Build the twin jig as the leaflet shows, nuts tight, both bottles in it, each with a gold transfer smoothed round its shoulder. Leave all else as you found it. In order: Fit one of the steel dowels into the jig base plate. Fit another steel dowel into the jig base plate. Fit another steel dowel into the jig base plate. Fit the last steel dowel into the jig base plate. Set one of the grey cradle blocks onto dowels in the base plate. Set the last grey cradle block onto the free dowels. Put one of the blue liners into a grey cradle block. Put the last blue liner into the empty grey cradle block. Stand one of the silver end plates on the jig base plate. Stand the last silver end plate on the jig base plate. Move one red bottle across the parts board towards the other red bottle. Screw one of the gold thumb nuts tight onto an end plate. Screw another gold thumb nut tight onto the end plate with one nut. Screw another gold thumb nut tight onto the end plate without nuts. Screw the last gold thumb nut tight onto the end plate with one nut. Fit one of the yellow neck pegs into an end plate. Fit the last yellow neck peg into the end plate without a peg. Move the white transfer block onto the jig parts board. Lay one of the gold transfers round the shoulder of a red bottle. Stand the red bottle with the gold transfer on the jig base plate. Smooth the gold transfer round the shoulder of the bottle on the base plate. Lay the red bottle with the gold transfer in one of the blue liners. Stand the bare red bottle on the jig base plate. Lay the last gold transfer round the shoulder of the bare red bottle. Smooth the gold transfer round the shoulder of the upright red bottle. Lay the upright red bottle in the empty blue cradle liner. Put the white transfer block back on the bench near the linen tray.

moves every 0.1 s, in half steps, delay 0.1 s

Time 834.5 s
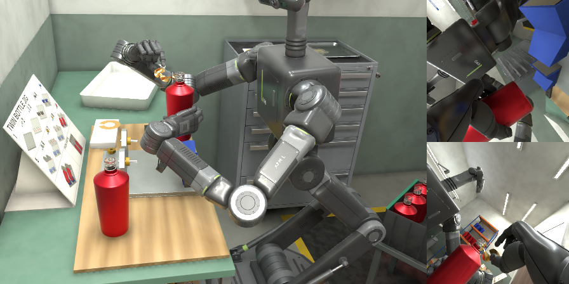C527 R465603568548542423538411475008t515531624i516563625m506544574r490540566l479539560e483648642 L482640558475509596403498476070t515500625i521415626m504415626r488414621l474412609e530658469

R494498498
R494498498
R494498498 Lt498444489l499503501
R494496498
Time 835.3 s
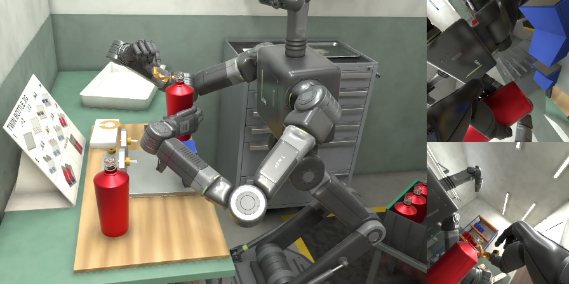C527 R462603567548542423538411475008t515531624i516563625m506544574r490540566l479539560e482646640 L482640558475509596403498476070t516500625i521415626m504415626r488414621l473412609e530658469

R496498499
R499498497
hold
hold
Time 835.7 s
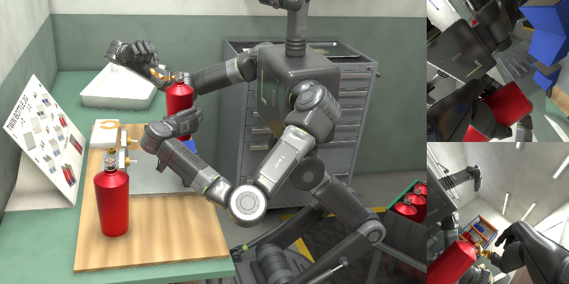C527 R461603567548542423538411475008t515531624i516563625m506544574r490540566l479539560e482645639 L482640558475509596403498476070t516500625i521415626m504415626r488414621l473412609e530658469

hold
R502498501
R499498502
R497498501
R496498499 Ll500502500
R496498499
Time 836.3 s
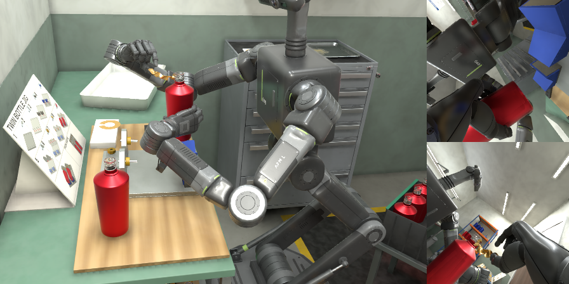C527 R460603567548542423538411475008t515531624i516563625m506544574r490540566l479539560e481645639 L482640558475509596403498476070t516500625i521415626m504415626r488414621l473412609e530658469

R498498499
R498496499 Lt499444489l500503501
R496496499
R496498501
